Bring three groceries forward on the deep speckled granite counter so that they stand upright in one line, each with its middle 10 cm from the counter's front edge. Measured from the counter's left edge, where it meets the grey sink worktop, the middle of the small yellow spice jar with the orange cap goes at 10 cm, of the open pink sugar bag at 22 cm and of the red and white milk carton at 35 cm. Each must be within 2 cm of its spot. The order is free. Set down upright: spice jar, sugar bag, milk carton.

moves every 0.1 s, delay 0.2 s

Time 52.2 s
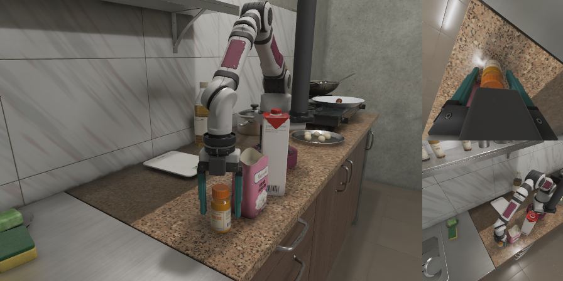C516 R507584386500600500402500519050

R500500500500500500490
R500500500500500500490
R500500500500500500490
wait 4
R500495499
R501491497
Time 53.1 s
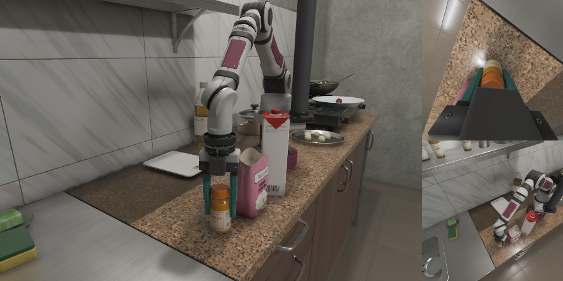C516 R507584386500600500402500519043

R502492492
R504495489
R503498492
hold
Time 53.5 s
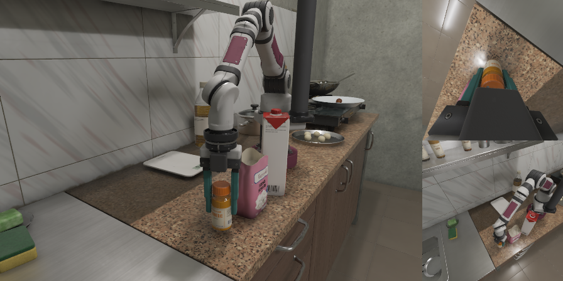C516 R508581383500600500402500519043

hold
hold
R500502500
R500505500
R500506500
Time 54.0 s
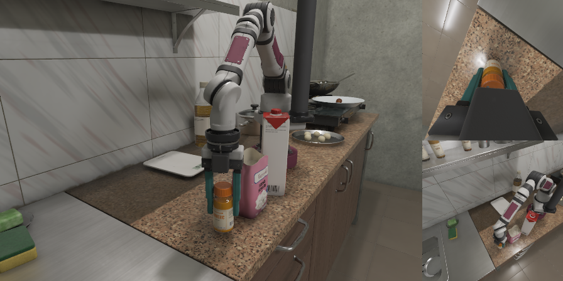C516 R508581382500600500402500519043

R499505500
R500503500
R500501500
R500501500
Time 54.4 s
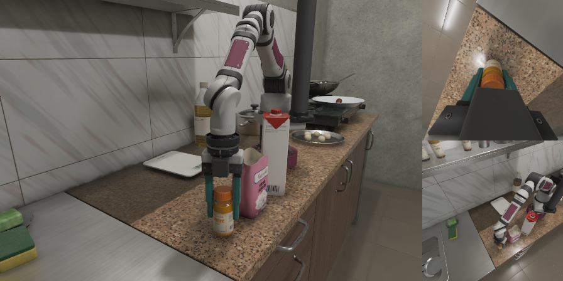C516 R508583382500600500402500519043

R500501500500500500537
hold
hold
hold
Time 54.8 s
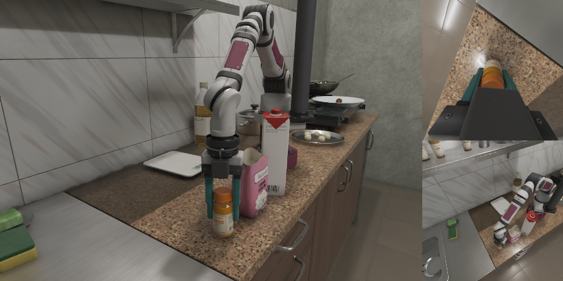C516 R508584382500600500402500519050

hold
hold
hold
hold
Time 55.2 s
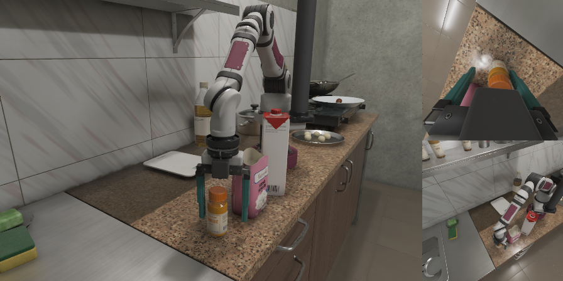C516 R508584382500600500402500519080

hold
hold
hold
R495500501
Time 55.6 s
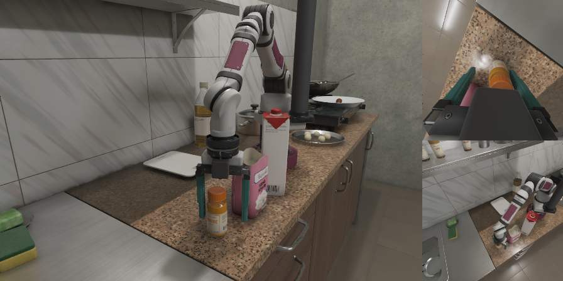C516 R508584382500600500402500519080

R490499502
R491499502
R495500501
hold
